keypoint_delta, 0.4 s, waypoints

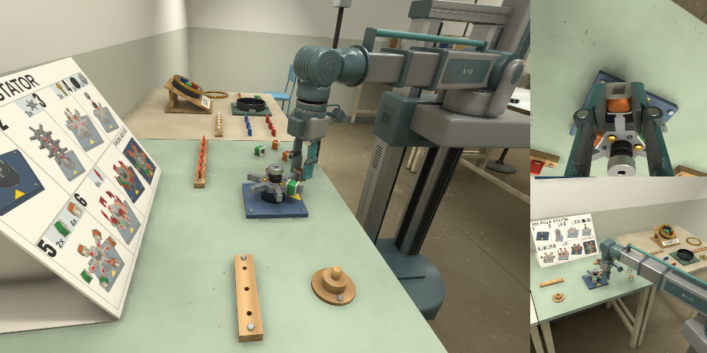R 107 294 602, 0 100 0, 61 0 -79, 25. Camera 1204, 3 47 88, 100 -7 0

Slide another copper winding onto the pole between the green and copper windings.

R491500493515500481485500520
